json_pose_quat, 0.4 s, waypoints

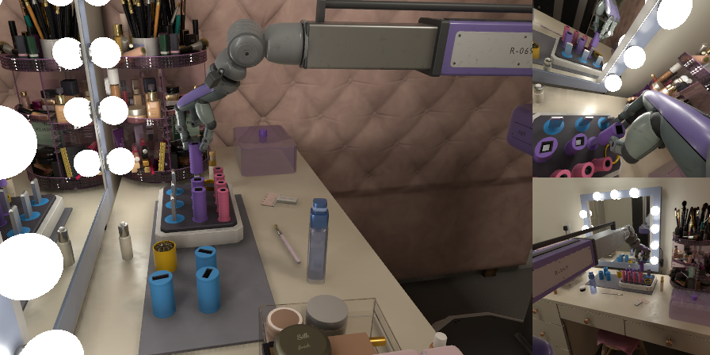R 841 -89 167, 1 1 -100, 82 -58 0, 20, tips 15 29 122, 24 63 123, 6 63 123, -8 29 64, -17 31 57. Camera 816 745 447, -13 -91 -40, -99 14 0
{"arm": {"position": [0.841, -0.089, 0.167], "rotation": [0.003, -0.888, -0.460, -0.009], "gripper": 0.020, "thumb": [0.015, 0.029, 0.122], "index": [0.024, 0.063, 0.123], "middle": [0.006, 0.063, 0.123], "ring": [-0.008, 0.029, 0.064], "little": [-0.017, 0.031, 0.057]}}

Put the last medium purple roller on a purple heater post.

{"arm": {"position": [0.841, -0.089, 0.131], "rotation": [0.003, -0.888, -0.460, -0.011], "gripper": 0.004, "thumb": [0.017, 0.043, 0.117], "index": [0.022, 0.055, 0.121], "middle": [0.006, 0.056, 0.120], "ring": [-0.009, 0.029, 0.063], "little": [-0.016, 0.031, 0.057]}}
